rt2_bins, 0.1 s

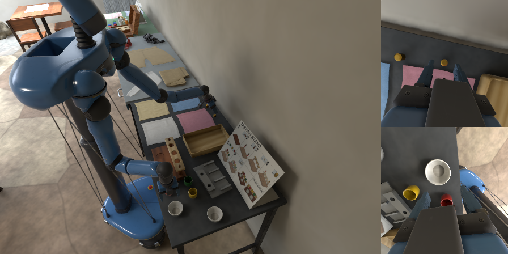R 345 -334 942, 1 0 -100, -95 -31 -1, 77. L 643 434 890, 36 14 -92, 36 -93 0, 50. Base. Camera 481 -965 2015, -1 73 -68, 100 -1 -3

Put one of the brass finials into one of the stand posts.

0 128 128 128 128 128 128 46 129 129 125 128 128 128 128 128 128 128
